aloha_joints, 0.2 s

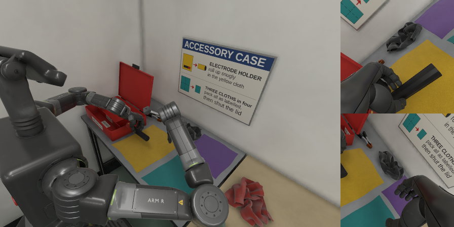R joints 83 52 -60 120 69 -85 43, 461 -170 1041, 0 0 -100, 94 35 0, 54, tips 15 12 125, 21 81 126, 4 82 125, -13 82 122, -28 84 110. L joints 79 38 -79 122 45 -89 76, 454 93 929, 0 0 -100, -100 7 0, 26, tips 15 -26 124, 22 -66 125, 4 -66 125, -13 -64 121, -27 -62 109. Torso joints 274. Base. Camera -5 -537 1559, 64 54 -55, 67 -74 5
[1.377, 0.667, -1.385, 2.127, 0.788, -1.551, 1.329, 0.27, 0.015, -0.026, 0.124, 0.022, -0.066, 0.125, 0.004, -0.066, 0.125, -0.013, -0.064, 0.121, -0.027, -0.062, 0.109, 1.443, 0.905, -1.049, 2.093, 1.201, -1.487, 0.748, 0.56, 0.015, 0.012, 0.125, 0.021, 0.081, 0.126, 0.004, 0.082, 0.125, -0.013, 0.082, 0.122, -0.028, 0.084, 0.110, 0.274, 0.000, 0.000, 0.000]

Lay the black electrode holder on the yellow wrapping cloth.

[1.328, 0.609, -1.421, 2.067, 0.713, -1.523, 1.345, 0.11, 0.020, -0.057, 0.113, 0.021, -0.048, 0.119, 0.004, -0.056, 0.121, -0.013, -0.063, 0.120, -0.027, -0.062, 0.109, 1.443, 0.906, -1.048, 2.094, 1.201, -1.486, 0.749, 0.57, 0.015, 0.012, 0.125, 0.021, 0.082, 0.126, 0.004, 0.082, 0.125, -0.013, 0.082, 0.122, -0.028, 0.084, 0.110, 0.274, 0.000, 0.000, 0.000]
